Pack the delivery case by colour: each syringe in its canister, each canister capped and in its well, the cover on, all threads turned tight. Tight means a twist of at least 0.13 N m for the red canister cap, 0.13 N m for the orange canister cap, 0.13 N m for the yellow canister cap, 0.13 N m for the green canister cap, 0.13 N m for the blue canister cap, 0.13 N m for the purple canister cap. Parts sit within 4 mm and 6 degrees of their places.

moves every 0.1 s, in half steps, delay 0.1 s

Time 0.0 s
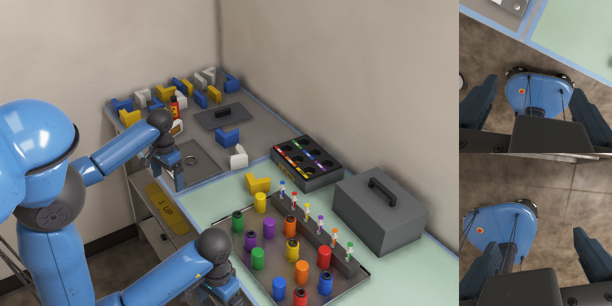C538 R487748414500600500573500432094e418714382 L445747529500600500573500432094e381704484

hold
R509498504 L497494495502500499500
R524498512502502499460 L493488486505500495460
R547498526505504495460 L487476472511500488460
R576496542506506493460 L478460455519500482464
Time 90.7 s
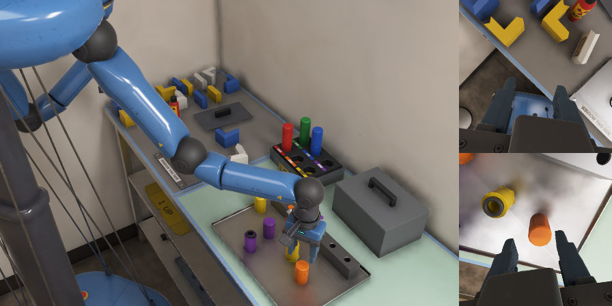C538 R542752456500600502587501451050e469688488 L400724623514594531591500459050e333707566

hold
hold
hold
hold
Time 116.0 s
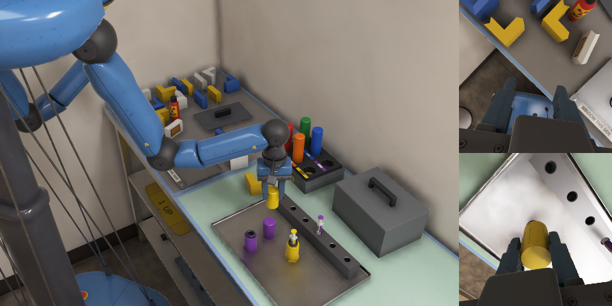C538 R526741502499600501599501511035e450702508 L400724623514594531591500459050e333707566

R536468406500414500500
R535474412498418500500
R529484425498426500500
R521498450500444500500
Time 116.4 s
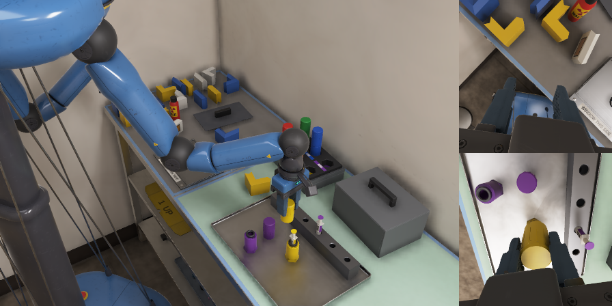C538 R534735484498600501578501563035e461696500 L400724623514594531591500459050e333707566

R511506474500464500500
R502506490500482500500
R500500498500494498500
hold
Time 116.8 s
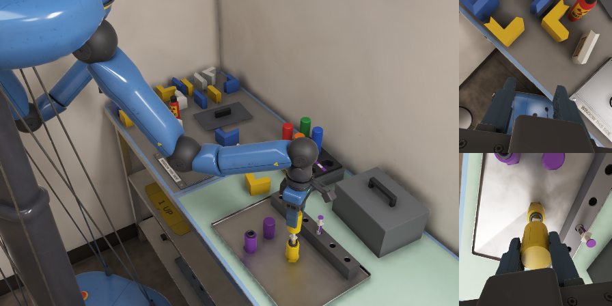C538 R538735474498600500549501587035e464693497 L400724623514594531591500459050e333707566

hold
R500510502498500500500
R500522502
R498536501
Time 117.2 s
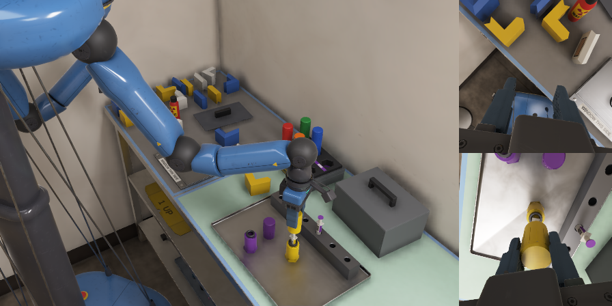C538 R538735474499600500548501588035e464694497 L400724623514594531591500459050e333707566

R498544500
R498542500499500498500
R498532500
R500524500500500500500
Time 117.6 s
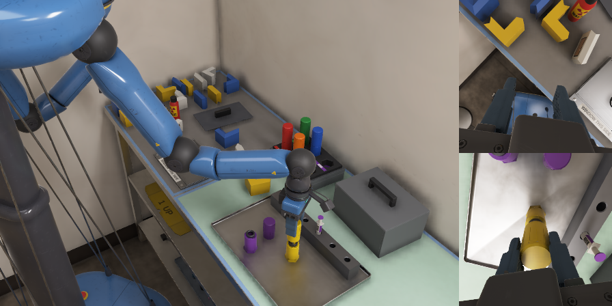C538 R538745474499600499548501588035e462695497 L400724623514594531591500459050e333707566

R500518500500502500500
R500510500500514500500
R498502500500532500500
R498502501500560500500
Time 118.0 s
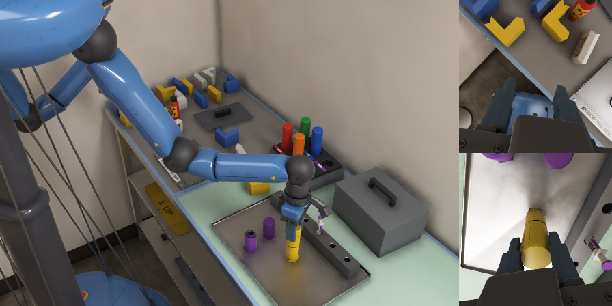C538 R538749474499600499552501585035e462695498 L400724623514594531591500459050e333707566

R500502502500586500500
R500504502500600500500
R500504502500606500500
R500504502502608500500
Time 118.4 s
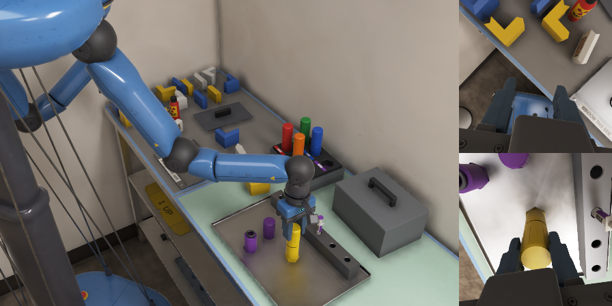C538 R538749474499600499591501542035e462695497 L399724623514594531591500459050e333707566

R500504502502608500500
R500504502502608500500
R500504502500610500500
R500502502500610500500
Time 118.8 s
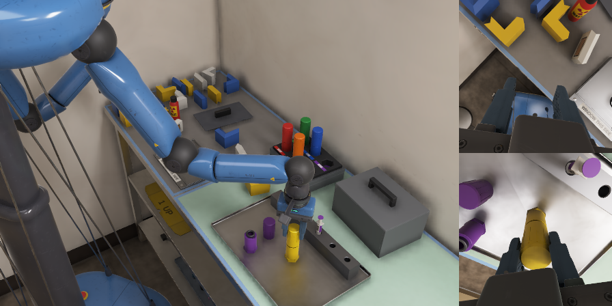C538 R538749474500600500592501462035e462695497 L399724623514594531591500459050e333707566

R501502502502608500500
R501504502502608500500
R501504502502608500500
R501504502502608500500
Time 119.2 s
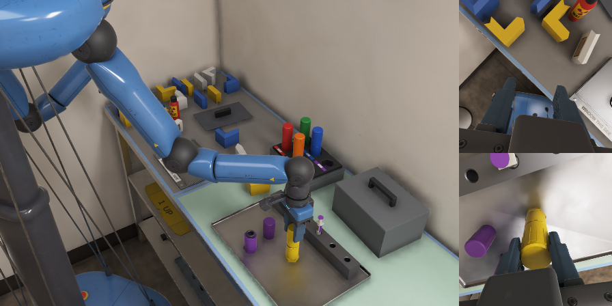C538 R538749474500600501543501410035e462695497 L399724623514594531591500459050e333707566

R501504502502608500500
R501504502500602500500
R501502502500594500500
R501502502502572499500
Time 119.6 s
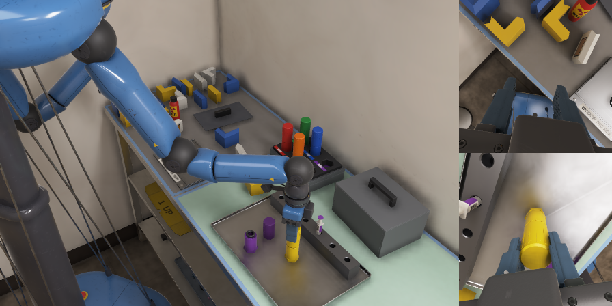C538 R538749474500600500455500411035e461695497 L399724623514594531591500459050e333707566

R500500500502542499500
R501490502500508498500
R501474502500476500500
R504448509500442500500
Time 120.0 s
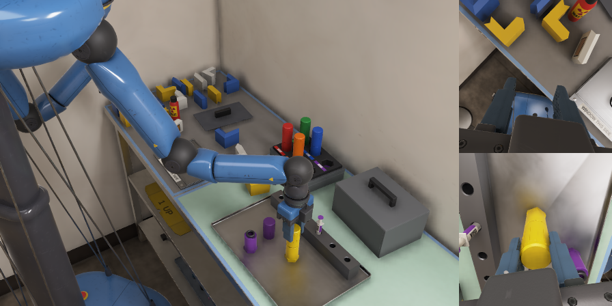C538 R538749474501600500427501432035e461695498 L400724623514594531591500459050e333707566

R505432520500418500500
R509432539500404498500
R515446555499398498500
R519464571498396500500
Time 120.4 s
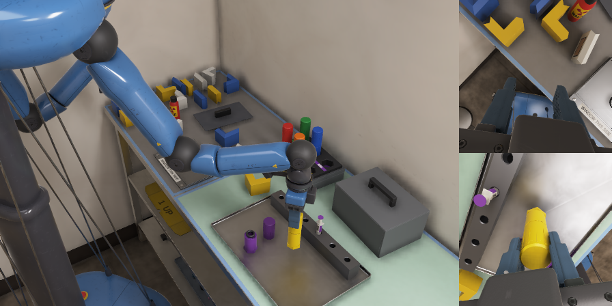C538 R539737479501600501477501403035e463694499 L400724623514594531591500459050e333707566

R522476582498396501500
R525484589500396500500
R526488593500396500500
R525490595500396500500
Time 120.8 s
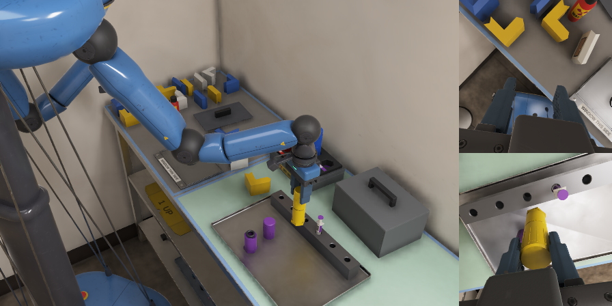C538 R544732496500600500554500416035e467693505 L400724623514594531591500459050e333707566

R527488596500396500500
R527488598500394500500
R525488597500394500500
R525490595500396500500
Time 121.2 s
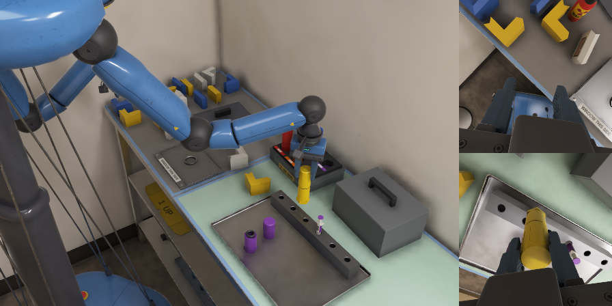C538 R551731518499600500598500480035e472689514 L400724623514594531591500459050e333707566

R527490596500396500500
R525488595500396500500
R526488593502396500500
R522494584502402500500
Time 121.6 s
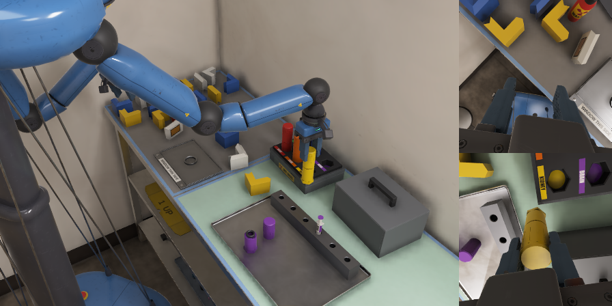C538 R557730539499600499582501557035e479682524 L400724623514594531591500459050e333707566

R519500571500410500500
R509508544500432500500
R504510517500458498500
R500506502500482498500
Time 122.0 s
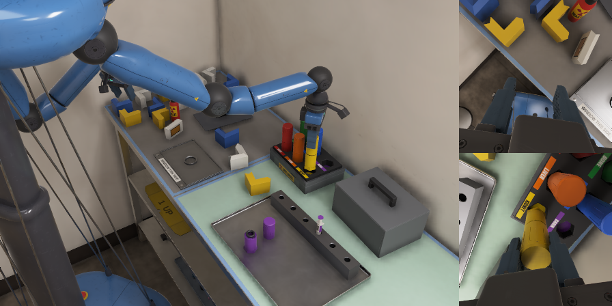C538 R561732555499600499530502596035e485673532 L400724623514594531591500459050e333707566

hold
R497494497500500500500
hold
hold
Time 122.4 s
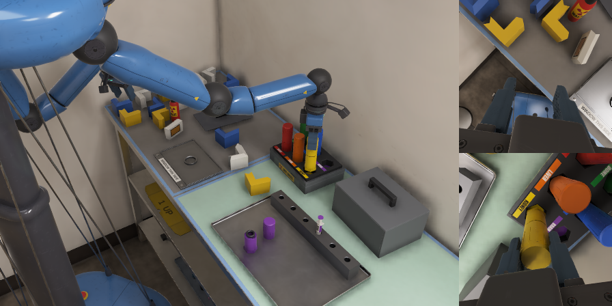C538 R561733555500600499522501598035e484674533 L400724623514594531591500459050e333707566

hold
hold
hold
R498502500502498500500
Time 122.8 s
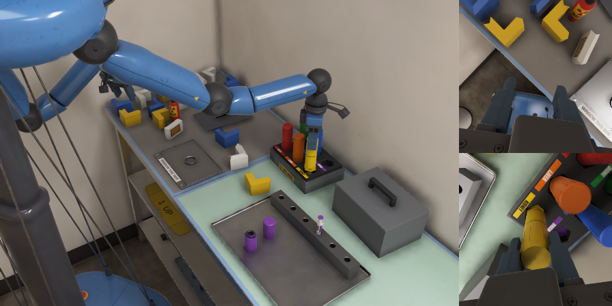C538 R561734555500600499522501598035e484674533 L400724623514594531591500459050e333707566

R498512500
R498520500
R498522500
R498522500
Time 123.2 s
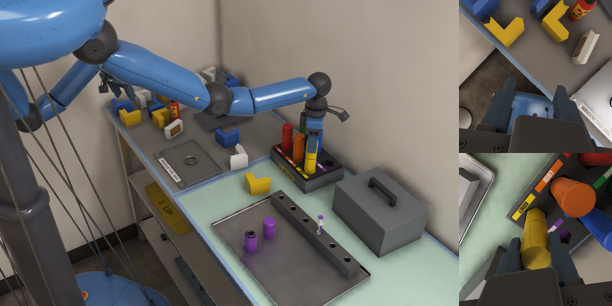C538 R561737555499600500521501598035e485673532 L400724623514594531591500459050e333707566

R498516500500502500500
R498506500500514500500
R498498500500532498500
R498496500500562498500
